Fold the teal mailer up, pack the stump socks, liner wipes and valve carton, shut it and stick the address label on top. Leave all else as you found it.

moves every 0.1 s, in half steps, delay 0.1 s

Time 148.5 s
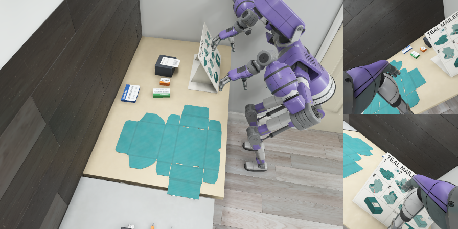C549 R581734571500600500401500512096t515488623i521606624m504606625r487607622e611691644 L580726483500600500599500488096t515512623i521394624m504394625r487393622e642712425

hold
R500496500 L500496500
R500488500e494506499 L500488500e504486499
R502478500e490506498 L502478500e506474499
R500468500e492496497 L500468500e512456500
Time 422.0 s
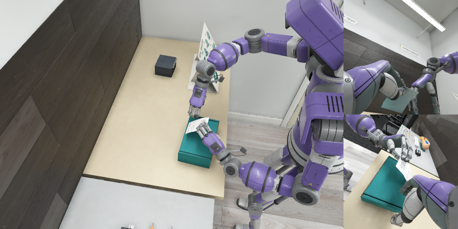C549 R541753471510598518456521412064t515508625i521587626m504587626r488587622e605688523 L544743437469513594560579509000t515460623i521450625m504446625r488441621e633740359

hold
Li499507497m501502499
hold
R500498500
hold
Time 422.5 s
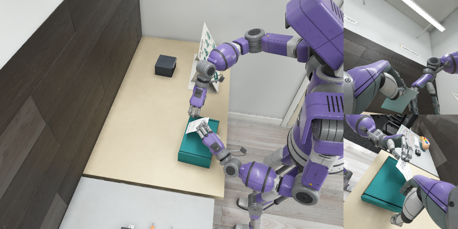C549 R541753471510598518456521413064t515508625i521587626m504587626r488587622e606688523 L544743437469513594560579509000t515460623i521450625m505446625r488441621e633740359

hold
hold
L503522497501498498500
L509544493501498496500
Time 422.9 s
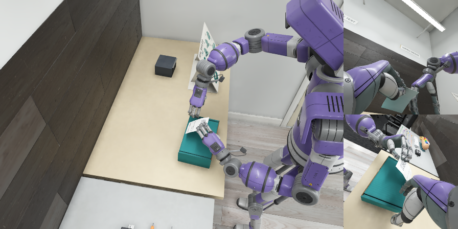C549 R541753471509598518456521413064t515508625i521587626m504587626r488587622e606687523 L544744437468513594561579510000t515460623i521450625m505446625r488441621e633740360

L509548495499498496500
R500502494 L508540498498500494500
R492508459 L510530497496500487500
R486518421500498500500 L513524496493500477500
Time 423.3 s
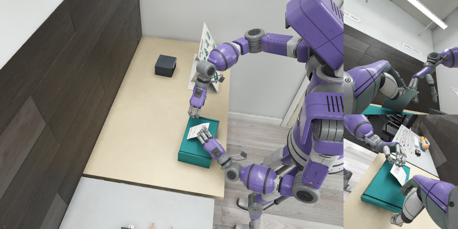C549 R540754468510598518456521413064t515508625i521587626m504587626r488587622e604688522 L546753436469516594565575509000t515460623i521450625m505446625r488441621e635740360

R484532407 L511522495492500471500
R484546421e461522444 L507520496491500469500
R489548453 L506522498491500467500t502493498
R496538485 L504522501491500469500t503492497i499508496
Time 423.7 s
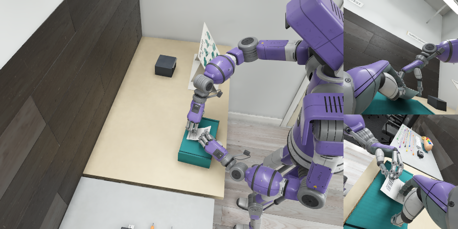C549 R537762452510598519457521412064t515508625i521586626m504587625r488587622e596693510 L548759435474529592581559505000t515460623i521450625m505446625r488441621e637738354

R502522499 L502514501495500481500
R504518505 L500506500498500492500t503493498i499508497
Ri500505500m500504501
Lt502494499i499506498m500501500
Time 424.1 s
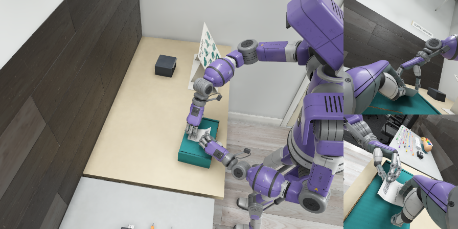C549 R537763451508598517456518412060t515508625i521583625m504583625r488587622e596694510 L549761435477533591586551503000t516460623i521450625m505446625r488440621e636738351

Ri500506500m500505501 Lt500498499i500502499m500501500
Ri500507500m500506501 Lt500500499i500499500m500499500r500499500
Ri499508500m500507501 Lt500501500m500498500r500498500
Lt500502500i500498500m500497500r500497500
